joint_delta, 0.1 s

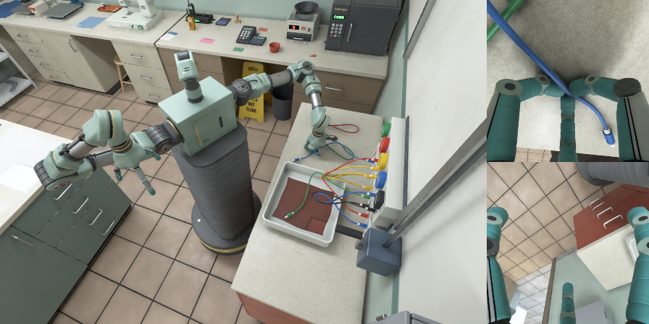R joints 163 69 -106 123 -110 162 116, 218 -344 441, 0 0 -100, 57 82 0, 142, tips 0 -82 147, 71 41 147, -71 41 147. L joints 64 83 -89 114 99 -80 -142, 339 462 2, 0 0 -100, 95 -31 1, 6, tips 0 11 133, 9 -7 133, -9 -6 134. Torso joints 435. Base. Camera 852 -349 1132, -51 33 -79, 63 77 -8

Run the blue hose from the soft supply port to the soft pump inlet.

L500500500500500500501494t500495497i494505495m507505494 B500500500
